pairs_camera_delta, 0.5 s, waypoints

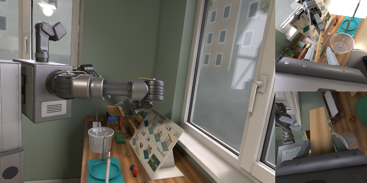R -125 127 1208, -87 31 38, 39 90 17, 70. L -222 46 1273, 59 75 -30, -77 42 -48, 38. Base. Camera 580, 10 -98 -16

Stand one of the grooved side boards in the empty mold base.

R: position x=+0 y=-1 z=+0 grip=-10 | L: position x=+57 y=+71 z=-28 rotation rx=+0.2 ry=-0.4 rz=-0.5 | base forward=+0 left=+0 turn_left=+0.0
